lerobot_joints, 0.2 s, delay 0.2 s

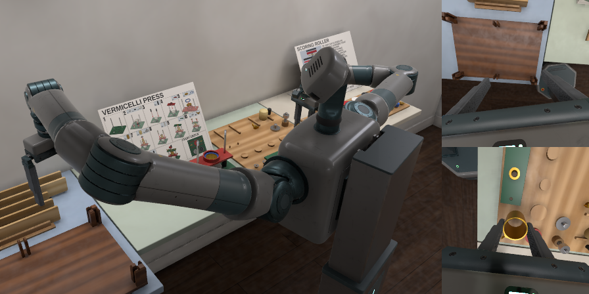R joints 110 93 -114 123 -93 87 -47, 392 -526 86, 0 0 -100, 98 -22 0, 54. L joints -16 123 21 97 122 -87 17, 501 518 341, 0 0 -100, 0 -100 0, 128. Torso joints 677. Base. Camera -373 969 1080, 52 -65 -56, -77 -64 3
{"right_j1.pos": 110.3, "right_j2.pos": 92.6, "right_j3.pos": -114.1, "right_j4.pos": 123.1, "right_j5.pos": -92.9, "right_j6.pos": 87.3, "right_j7.pos": -46.7, "right_grip.pos": 42, "left_j1.pos": -16.2, "left_j2.pos": 123.2, "left_j3.pos": 20.6, "left_j4.pos": 97.0, "left_j5.pos": 121.7, "left_j6.pos": -87.5, "left_j7.pos": 17.1, "left_grip.pos": 100, "t1.pos": 676.8, "forward.pos": 0.0, "left.pos": 0.0, "turn_left.pos": 0.0}

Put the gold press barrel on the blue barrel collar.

{"right_j1.pos": 115.3, "right_j2.pos": 84.3, "right_j3.pos": -111.2, "right_j4.pos": 126.2, "right_j5.pos": -85.7, "right_j6.pos": 91.9, "right_j7.pos": -36.0, "right_grip.pos": 38, "left_j1.pos": -16.3, "left_j2.pos": 123.3, "left_j3.pos": 20.6, "left_j4.pos": 96.9, "left_j5.pos": 121.7, "left_j6.pos": -87.4, "left_j7.pos": 17.1, "left_grip.pos": 100, "t1.pos": 676.8, "forward.pos": 0.0, "left.pos": 0.0, "turn_left.pos": 0.0}
